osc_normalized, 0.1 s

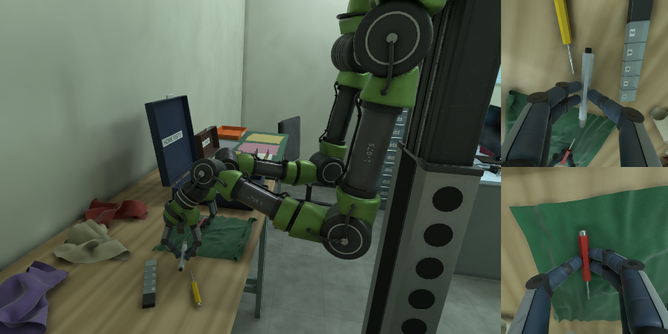R 533 -71 840, 7 0 -100, -100 -1 -7, 9, tips 0 -12 145, 12 14 146, -12 14 146. L 502 167 873, -1 0 -100, 96 27 -1, 8, tips 0 13 145, 12 -12 146, -12 -12 147. Base. Camera 219 847 1356, 15 -94 -31, -98 -18 5

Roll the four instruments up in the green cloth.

[0.000, 0.000, 0.000, 0.000, 0.000, 0.000, 1.00, 0.000, -0.044, 0.012, 0.000, 0.025, 0.013, 0.000, 0.025, 0.013, 0.000, 0.000, 0.000, 0.000, 0.000, 0.000, 1.00, 0.000, 0.000, 0.000, 0.000, 0.000, 0.000, 0.000, 0.000, 0.000, 0.000, 0.000, 0.000]
